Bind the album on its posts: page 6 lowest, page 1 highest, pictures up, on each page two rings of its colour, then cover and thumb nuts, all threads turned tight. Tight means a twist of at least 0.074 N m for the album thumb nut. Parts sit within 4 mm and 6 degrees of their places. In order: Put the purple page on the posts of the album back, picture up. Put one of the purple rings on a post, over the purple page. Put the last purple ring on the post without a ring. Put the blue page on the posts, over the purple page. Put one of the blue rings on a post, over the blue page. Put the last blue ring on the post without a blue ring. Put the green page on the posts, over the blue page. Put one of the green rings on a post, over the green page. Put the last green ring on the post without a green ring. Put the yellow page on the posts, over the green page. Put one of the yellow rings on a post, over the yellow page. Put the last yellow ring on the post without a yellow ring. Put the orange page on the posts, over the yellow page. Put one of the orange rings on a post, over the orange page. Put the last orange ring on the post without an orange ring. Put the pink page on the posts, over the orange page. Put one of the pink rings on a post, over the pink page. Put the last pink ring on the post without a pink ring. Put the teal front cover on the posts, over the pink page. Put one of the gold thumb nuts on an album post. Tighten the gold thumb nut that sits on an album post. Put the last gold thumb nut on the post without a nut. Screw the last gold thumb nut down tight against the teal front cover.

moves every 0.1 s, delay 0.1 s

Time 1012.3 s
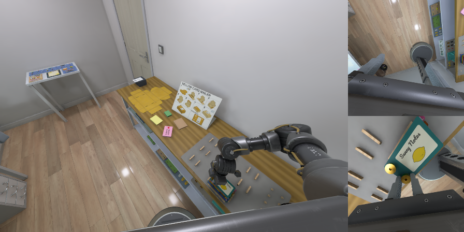C546 R553686304500600500494500400024e610594312 L370564292500600500599500511110e362485230 E493546

R500500500500518500500
R500500500500518500500
R500500500500518500500
R500500500500517500500
R500500499500517500500
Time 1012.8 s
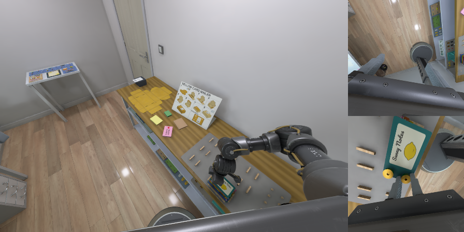C546 R553686304500600500463500407023e610595312 L370564292500600500599500511110e362485230 E493546

R500500499500518500500
R500500500500499500500
hold
hold
hold
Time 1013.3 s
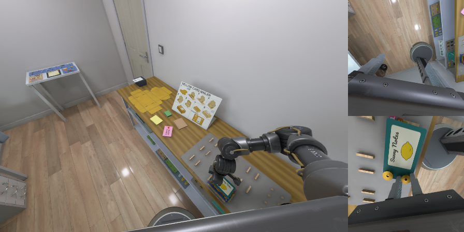C546 R553686304500600500458500409022e610595311 L370564292500600500599500511110e362485230 E493546

hold
R500500500500502500500
R500500500500504500500
hold
hold
R500500500500501500508
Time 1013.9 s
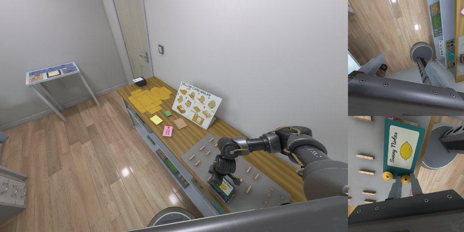C546 R553686304500600500456500410023e610595311 L370564292500600500599500511110e362485230 E493546

hold
hold
hold
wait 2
R500490500
R501478500e500482511
